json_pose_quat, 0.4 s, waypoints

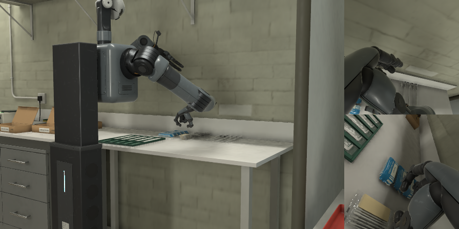R 613 -18 67, 23 9 -97, 5 99 11, 21, tips 17 20 107, 26 72 109, 6 44 75, -13 40 67. L 592 22 418, 7 -86 -51, -90 -28 35, 96, tips 17 13 122, 29 -106 123, 6 -107 125, -18 -107 121. Base. Camera -1078 -1301 308, 77 63 -8, 63 -78 0
{"right": {"position": [0.613, -0.018, 0.067], "rotation": [0.116, 0.032, 0.991, 0.051], "gripper": 0.021, "thumb": [0.017, 0.020, 0.107], "index": [0.026, 0.072, 0.109], "middle": [0.006, 0.044, 0.075], "ring": [-0.013, 0.040, 0.067]}, "left": {"position": [0.592, 0.022, 0.418], "rotation": [0.404, 0.746, -0.443, 0.290], "gripper": 0.096, "thumb": [0.017, 0.013, 0.122], "index": [0.029, -0.106, 0.123], "middle": [0.006, -0.107, 0.125], "ring": [-0.018, -0.107, 0.121]}, "base": [0.000, 0.000, 0.000]}

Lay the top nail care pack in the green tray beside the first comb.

{"right": {"position": [0.596, -0.029, 0.022], "rotation": [-0.017, 0.035, 0.999, -0.003], "index": [0.026, 0.073, 0.109], "middle": [0.006, 0.044, 0.074]}}
